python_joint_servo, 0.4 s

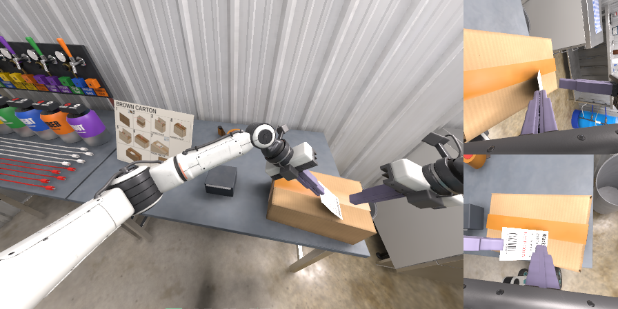R joints 79 97 -84 126 95 -64 46, 369 -357 958, 26 27 -93, -29 -90 -34, 0. L joints 62 -4 -69 73 88 -61 46, 397 -260 960, -21 -74 -64, -19 -61 77, 0. Torso joints 395. Base. Head 0 46. Camera 151 0 1365, 70 0 -72, 0 -100 0
right.servo_j([1.377, 1.701, -1.468, 2.197, 1.664, -1.123, 0.804])
right.gripper.move(0.000)
left.servo_j([1.083, -0.070, -1.210, 1.272, 1.534, -1.072, 0.807])
left.gripper.move(0.000)
torso.move(0.395)
base.move(0.000, 0.000, 0.000)
head.move(-0.001, 0.798)

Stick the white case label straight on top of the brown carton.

right.servo_j([1.318, 1.627, -1.511, 2.213, 1.557, -1.036, 0.903])
left.servo_j([1.030, -0.034, -1.219, 1.268, 1.525, -1.053, 0.745])
